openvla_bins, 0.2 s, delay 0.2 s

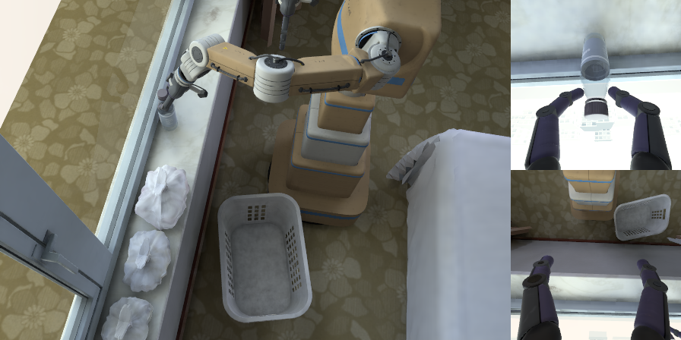R 96 -455 1442, -4 43 90, -16 89 -43, 126, tips 0 -74 146, 0 74 147. L -281 -220 1397, -53 28 80, -18 88 -43, 37, tips 0 27 146, 0 -26 147. Camera 2261, 4 -43 -90

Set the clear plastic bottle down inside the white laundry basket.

128 128 128 128 128 128 255 128 128 128 128 128 128 128 128 128 128 128 128 28 128 117 124 128 142 123
